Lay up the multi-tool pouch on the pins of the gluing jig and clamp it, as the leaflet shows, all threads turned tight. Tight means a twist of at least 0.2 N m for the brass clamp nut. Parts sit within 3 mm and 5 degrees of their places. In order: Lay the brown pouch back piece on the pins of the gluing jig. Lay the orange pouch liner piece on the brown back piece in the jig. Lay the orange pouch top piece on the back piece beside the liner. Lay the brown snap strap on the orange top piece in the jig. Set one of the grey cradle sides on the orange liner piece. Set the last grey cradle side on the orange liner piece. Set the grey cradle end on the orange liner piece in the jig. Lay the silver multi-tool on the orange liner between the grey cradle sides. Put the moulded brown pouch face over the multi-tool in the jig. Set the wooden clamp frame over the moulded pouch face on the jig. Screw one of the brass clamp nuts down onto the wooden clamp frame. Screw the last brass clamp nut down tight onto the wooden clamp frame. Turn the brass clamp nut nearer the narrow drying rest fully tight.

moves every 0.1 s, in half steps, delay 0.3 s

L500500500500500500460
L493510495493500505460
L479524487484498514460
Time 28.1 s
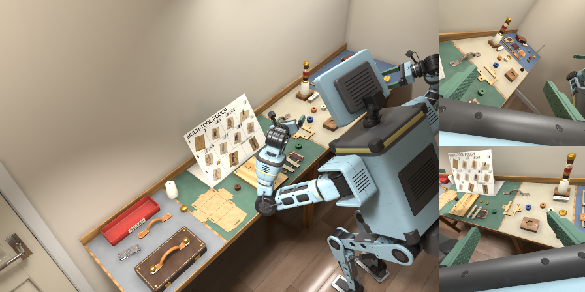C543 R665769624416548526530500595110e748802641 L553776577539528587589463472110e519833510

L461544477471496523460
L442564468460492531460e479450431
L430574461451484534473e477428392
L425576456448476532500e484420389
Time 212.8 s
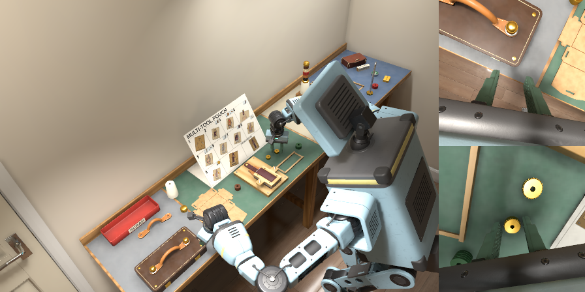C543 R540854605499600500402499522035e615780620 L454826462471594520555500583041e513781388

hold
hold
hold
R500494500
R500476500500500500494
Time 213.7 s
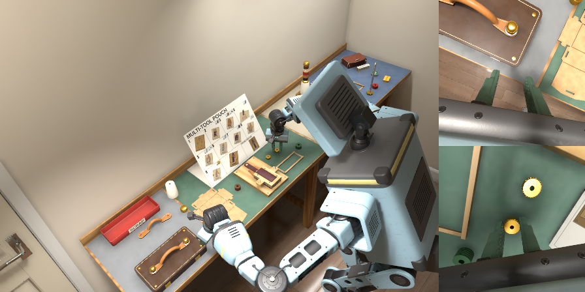C543 R540851605499600500402499521025e615780621 L454826462471594520555500583041e513781388

R484450450500414498500
R482472439500404500500e471484486
R482484435500400500500e470484484
R482494433500400500500
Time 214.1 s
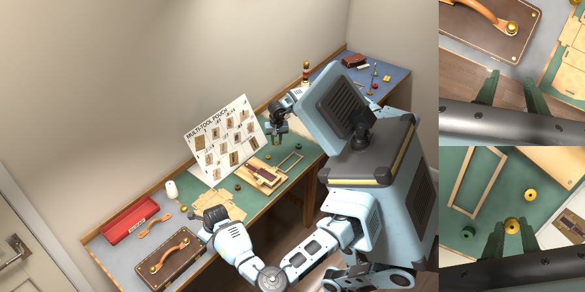C543 R539835600500600500401500488025e615773621 L454826462471594520555500583041e513781388

R481498431500400500500
R481502431502400500500
R480502433502402500500
R480506433500402500500
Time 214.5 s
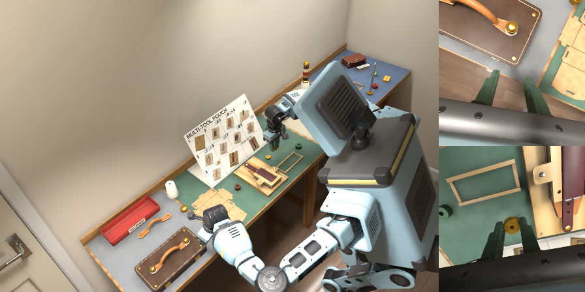C543 R535832586500600500436499424025e608770617 L454826462471594520555500583041e513781388

R482512435500410500500
R486522450500436500500e469506476
R492524467500464500500
R496514485500486500500
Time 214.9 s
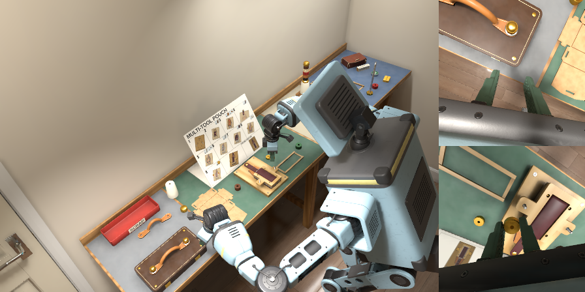C543 R530833569499600500512500401025e597772610 L454826462471594519555500583041e513781388

hold
hold
hold
R504502501
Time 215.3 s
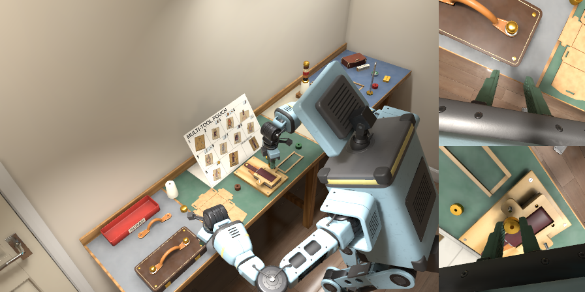C543 R529836564500600500528500404025e594773608 L454826462471594520555500583041e513781388

R508504501
R510504503
R510504503
R512504502
R512504502500500498500
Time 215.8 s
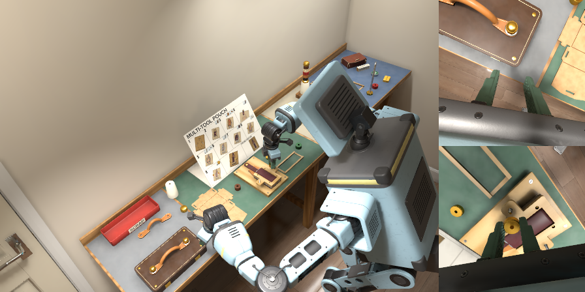C543 R530837565499600500527500404025e595773608 L454826462471594520555500583041e513781388

R510504503
R508506503
R506508501
R504508501
